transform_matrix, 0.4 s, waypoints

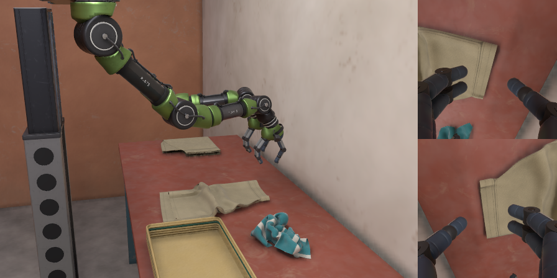R 723 -50 977, -9 5 -99, -99 6 9, 53, tips 0 -35 145, 12 35 147, -12 34 146. L 727 102 977, -8 -5 -100, 99 7 -9, 51, tips 0 35 145, 12 -34 146, -12 -34 147. Base. Camera 63 -1580 1539, 25 93 -28, 97 -26 0
right matrix: -0.068 -0.994 -0.087 0.723 -0.997 0.064 0.051 -0.050 -0.045 0.091 -0.995 0.977; gripper: 0.053; thumb: 0.000 -0.035 0.145; index: 0.012 0.035 0.147; middle: -0.012 0.034 0.146
left matrix: -0.075 0.994 -0.085 0.727 0.996 0.071 -0.049 0.102 -0.042 -0.088 -0.995 0.977; gripper: 0.051; thumb: 0.000 0.035 0.145; index: 0.012 -0.034 0.146; middle: -0.012 -0.034 0.147
base: 0.000 0.000 0.000

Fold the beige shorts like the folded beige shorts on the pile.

right matrix: -0.069 -0.994 -0.085 0.717 -0.997 0.065 0.051 -0.045 -0.045 0.089 -0.995 0.855; gripper: 0.052; thumb: 0.000 -0.035 0.146; index: 0.012 0.034 0.147
left matrix: -0.067 0.994 -0.086 0.724 0.997 0.063 -0.048 0.098 -0.042 -0.089 -0.995 0.855; middle: -0.012 -0.033 0.146
